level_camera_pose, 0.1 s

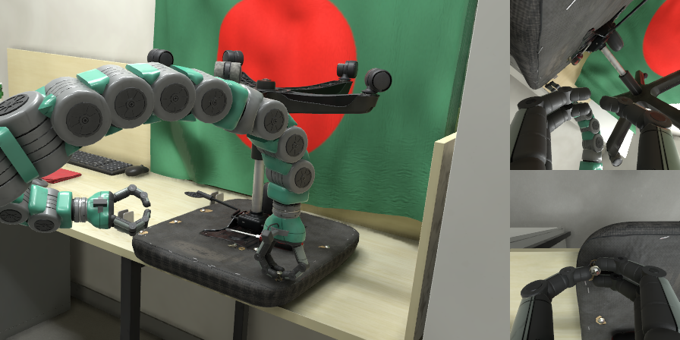R 93 522 1114, 0 100 0, -86 0 51, 1, tips 0 -12 129, 12 9 131, -12 4 128. L -223 439 1271, 98 -1 22, -16 -70 70, 11, tips 0 15 130, 12 -13 131, -12 -14 131. Camera 591, 2 25 97, 100 -7 0
R523631528500600500414500551001t500500500i500500500m500500500 L444610568598499522484430570011t500500500i500500500m500500500

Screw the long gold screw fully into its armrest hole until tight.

R524630528500600500454500589000t500507496i500494496m500498499
